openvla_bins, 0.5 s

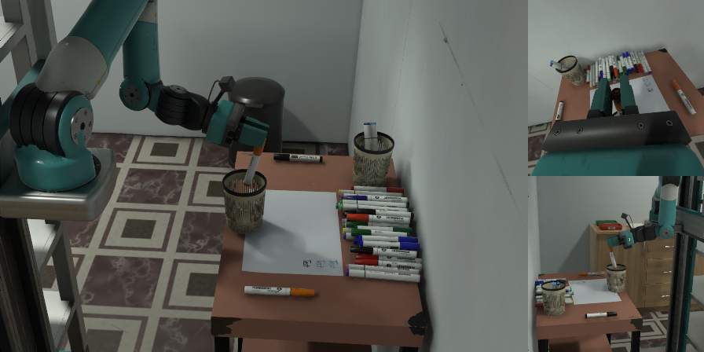R -7 -84 1399, 95 33 3, -17 55 -82, 16. Camera 949, 2 -83 -56

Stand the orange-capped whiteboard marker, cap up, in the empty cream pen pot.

116 180 165 128 128 128 0
